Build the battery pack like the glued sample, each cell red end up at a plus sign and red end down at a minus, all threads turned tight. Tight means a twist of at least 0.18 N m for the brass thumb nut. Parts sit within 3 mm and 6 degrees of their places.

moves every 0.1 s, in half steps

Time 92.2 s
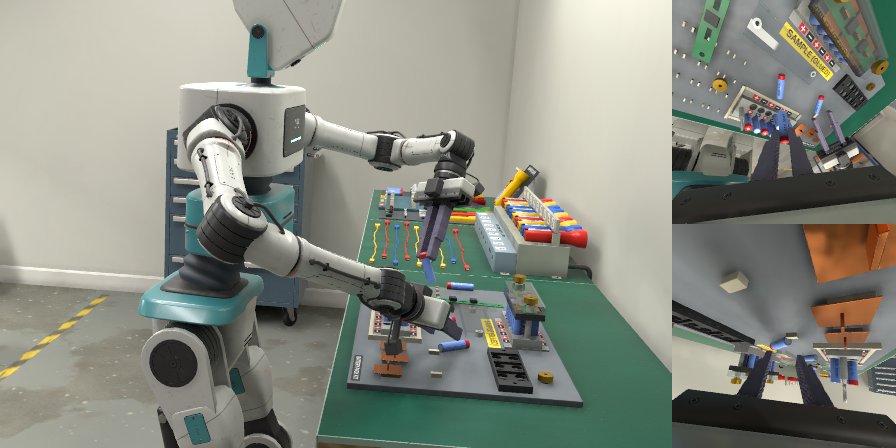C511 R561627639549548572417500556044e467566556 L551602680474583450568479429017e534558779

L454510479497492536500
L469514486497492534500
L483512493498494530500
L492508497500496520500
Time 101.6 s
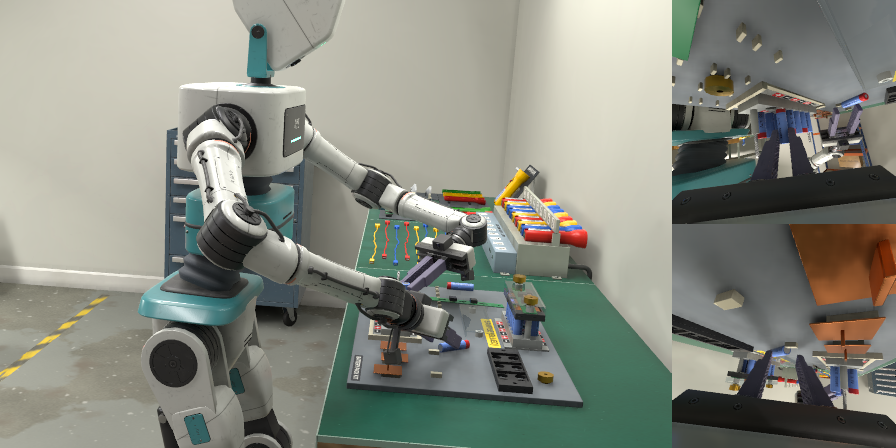C511 R561632638549548573417500556044e467569557 L543621682439538431575500434017e526581774

R500518498 L500520500
R500510500 L498512500
hold
hold
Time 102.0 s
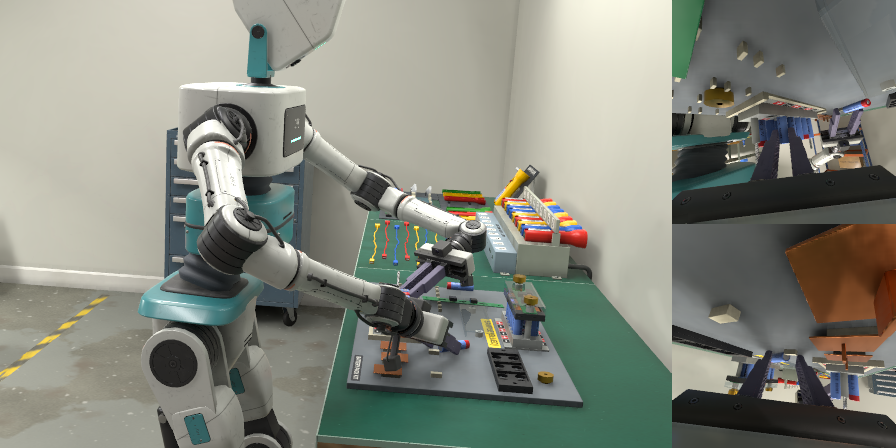C511 R561634638549548573417500556044e467570558 L543624682439538431575500434017e525582773

R500500500498500500460 L500500502500500500510
R500500500498498500460 L500500500500500500504
R500500500500500500460
R502500500500500500464
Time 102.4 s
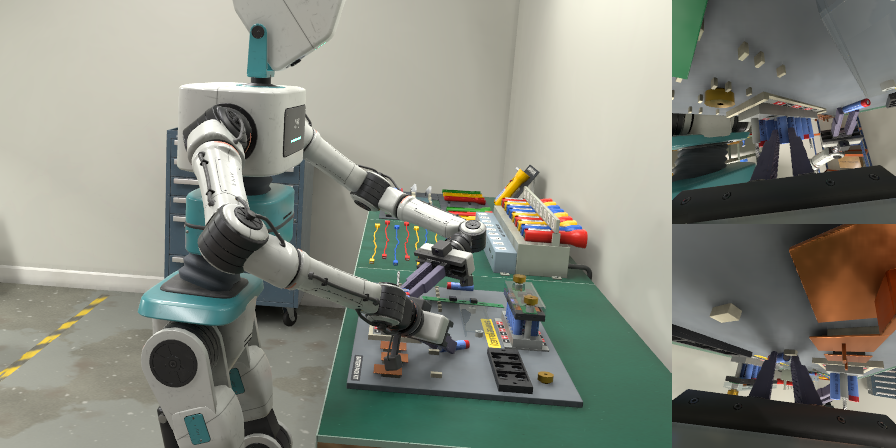C511 R561634638549549572417500556025e467570558 L543624682439538430575500434017e525582773

R500500500
hold
R500498500 L502496500
R500484500 L500476500e505486510
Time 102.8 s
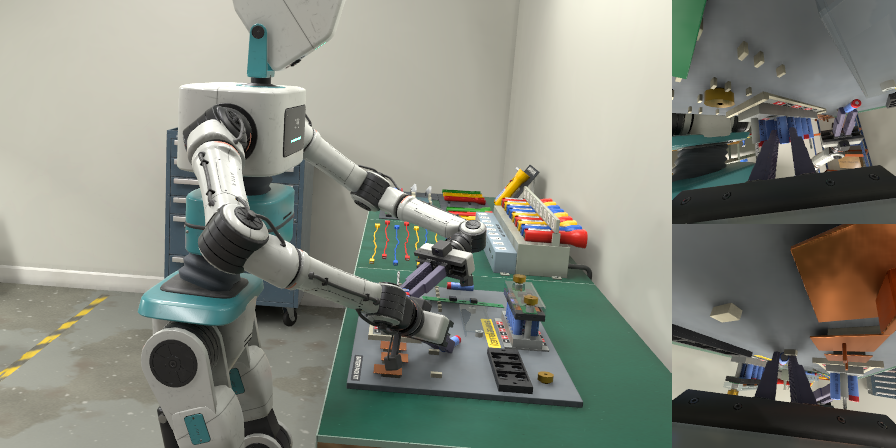C511 R561634638549549572417500556017e467570558 L543623682439538431575500434021e525582773

R500472500 L500458502500500498508
R498478500496492494500 L502468504505504488500
R498488500491484487500 L505486508510508477500
R498488500487478483500 L507490517512510471500
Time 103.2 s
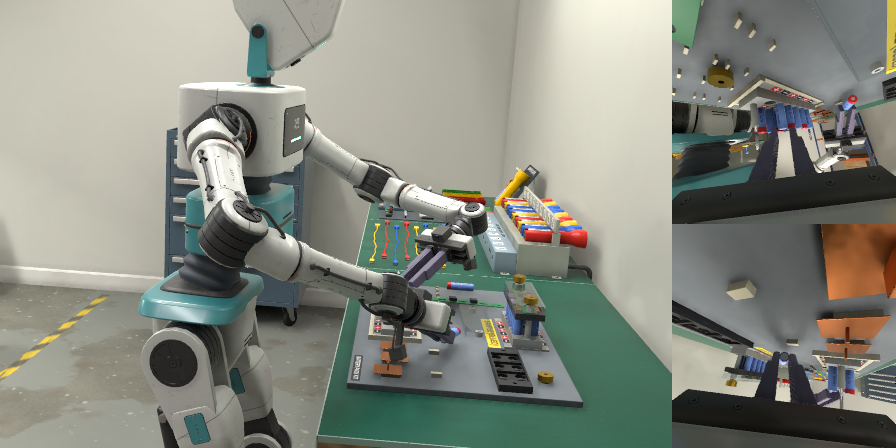C511 R560630638547549573414506550017e467568557 L543617683441546434573496432021e527577777

R498484502485474481500e512488499 L512488531512512469500
R496478502482472479500 L517488545514512467500
R496476502482474479500 L522494552514512467500
R494474502482474479500 L524498556514514467500
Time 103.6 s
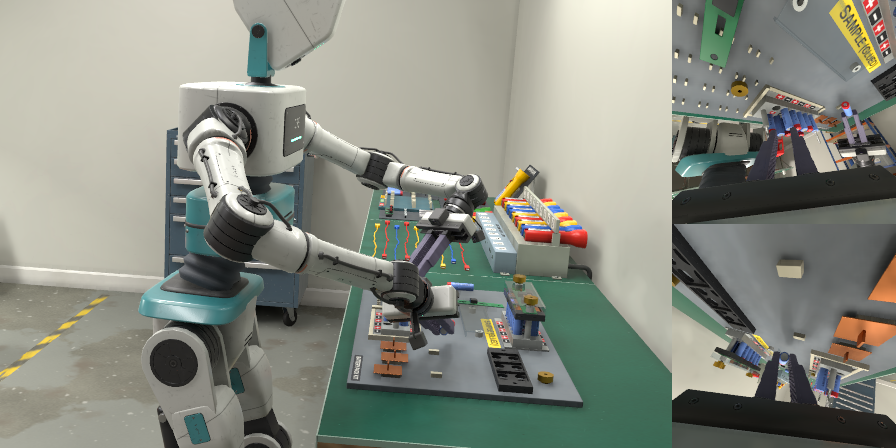C511 R560625639539552576408526530017e469565557 L547615692450566444564485425029e528569783

R494474504484474479500 L525500558514514469500
R494474504485474481500 L527500558514512469500
R492474505483472481500 L527504560514512467500
R492476507482472479500 L527504560514512467500
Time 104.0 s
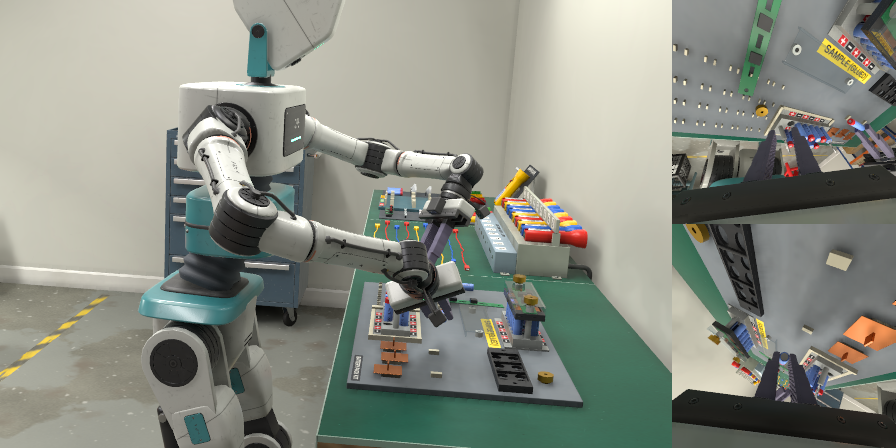C511 R558619639532557576410542506017e471562556 L553615706464583457551479417029e526563790

R490476507484474479500 L527504558514512467500
R488478507484474479500 L529504558514512467500e484474531
R490478507484474479500 L529506558514512469500e482474531
R489478509483474481500 L529508558514512469500
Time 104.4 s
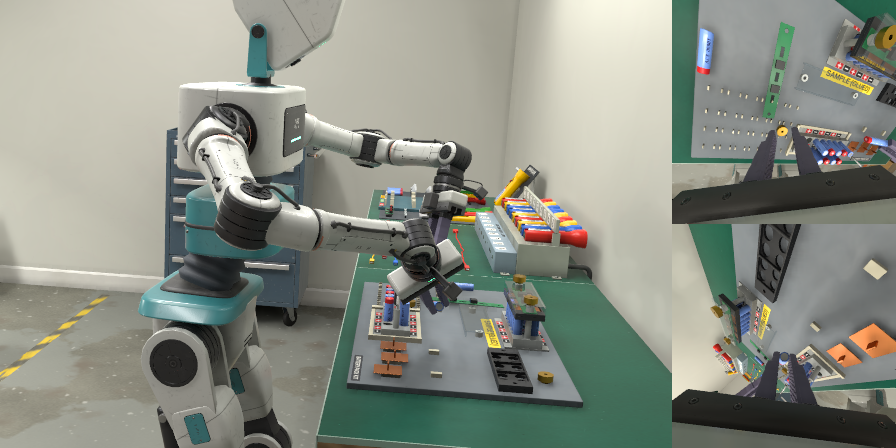C511 R556614641526562574419556482017e473560556 L559616719483593468538476410029e522558797

R489478509483474481500 L529508558514512467500
R487480509484472479500 L529508558514512467500
R487480509484474479500 L529508558514512467500
R487480511482474479500 L529510558514512467500
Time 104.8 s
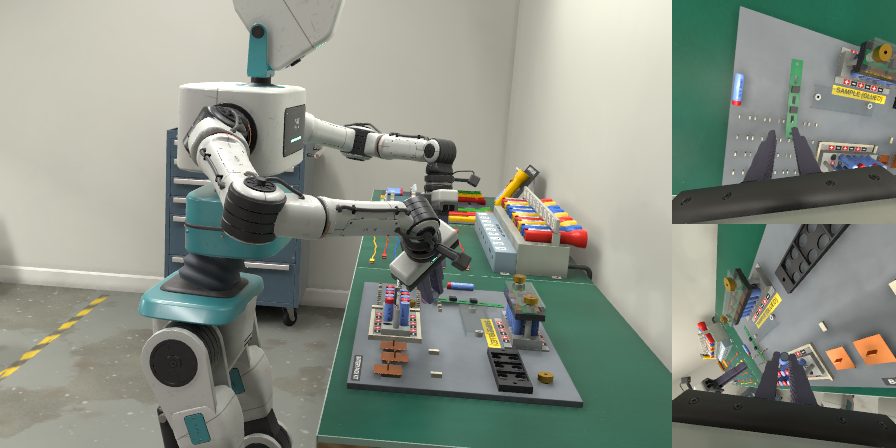C511 R553610643522568570435564459017e475558556 L566618732506598479523478405029e515555805

R485482511482474479500 L528510556514512467500
R483484511485474481500 L528512556514512467500
R483486511485472481500 L528514554514512467500
R485486513482472479500 L530520552514512467500
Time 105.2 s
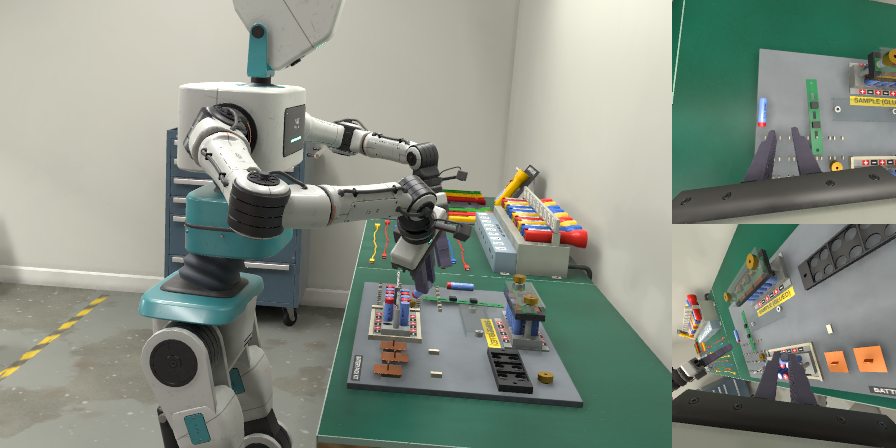C511 R549606645519574565456565439017e477556557 L572621744529595487509484402029e506553812

R483486515482474479500 L528524550514512469500
R483488513485474481500 L521526539514510467500
R483488513485474481500e512484501 L516526525514510467500
R483488513484474479500e510484501 L511520513514510469500
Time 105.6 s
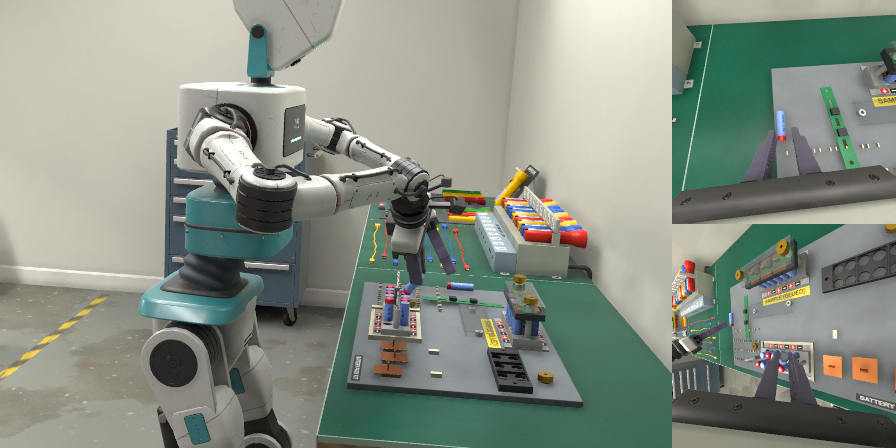C511 R546604648518578560477562425017e479554557 L577626752548587493498493400029e498553816

R483490513482474479500 L508510505512510473500
R481490513482474479500 L504504502507506483500
R481492515482472479500
R483494515485472481500
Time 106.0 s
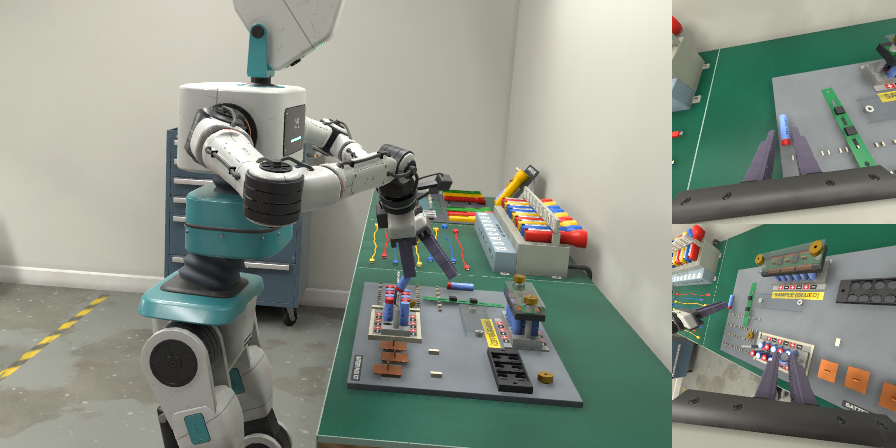C511 R542601651520583552503553415017e482552558 L578628754562579495492500400029e496554816

R483494515485474481500
R481496515482474479500
R481496515482474479500
R481498515485474481500
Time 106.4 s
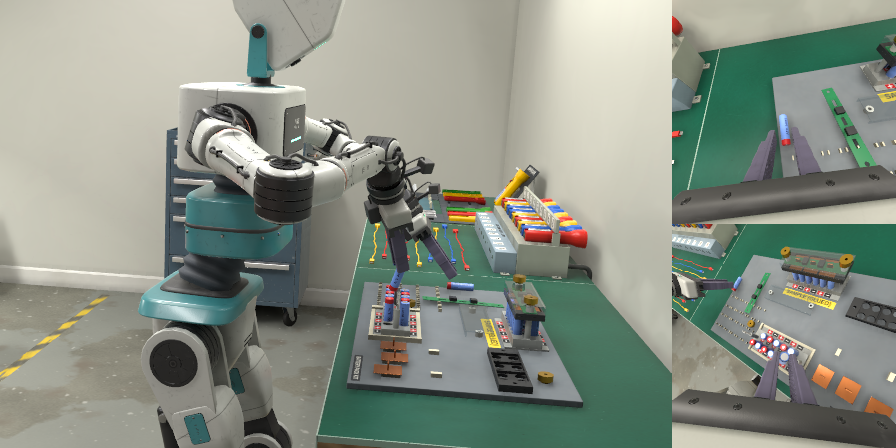C511 R538600655523586545532537412017e486551560 L578628754562579495492500400029e496554816

R481502517485474481500
R483506515482474479500
R485510513482472479500
R491514509483472481500
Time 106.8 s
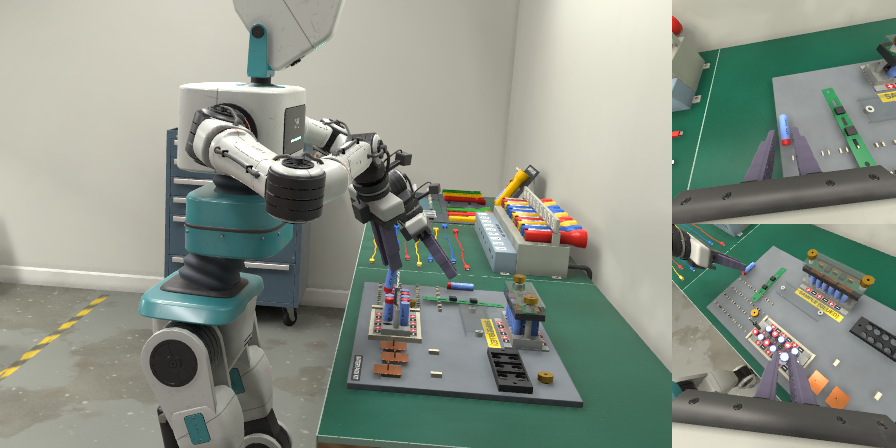C511 R534601659528588538554518418017e490551562 L578628754561579495492500400029e496554816

R496514504485474481500
R498512502487478481500
R500508500489482485500
R500504500493490492500
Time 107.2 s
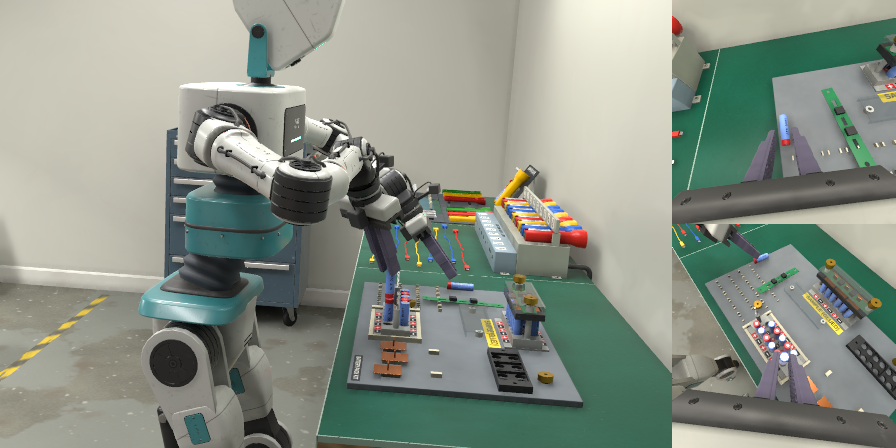C511 R533604659534588534569502428017e492552564 L578628754561579495492500400029e496554816

hold
hold
R500528500 L500504500
R502554500502500502500 L500508500
